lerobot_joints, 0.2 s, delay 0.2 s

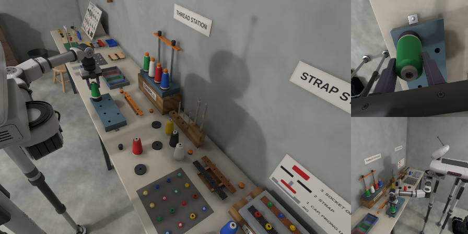R joints -103 96 91 82 84 90 -69, 519 516 138, 0 0 -100, 100 0 0, 41. Torso joints 662. Base. Camera 345 -571 830, 45 60 -67, 84 -54 8
{"j1.pos": -102.9, "j2.pos": 95.6, "j3.pos": 90.7, "j4.pos": 82.4, "j5.pos": 84.3, "j6.pos": 90.2, "j7.pos": -69.5, "grip.pos": 37, "t1.pos": 662.1, "forward.pos": 0.0, "left.pos": 0.0, "turn_left.pos": 0.0}

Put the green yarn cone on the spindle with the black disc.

{"j1.pos": -102.8, "j2.pos": 93.9, "j3.pos": 92.3, "j4.pos": 82.5, "j5.pos": 85.8, "j6.pos": 88.3, "j7.pos": -69.5, "grip.pos": 33, "t1.pos": 662.0, "forward.pos": -0.1, "left.pos": 0.0, "turn_left.pos": 0.0}
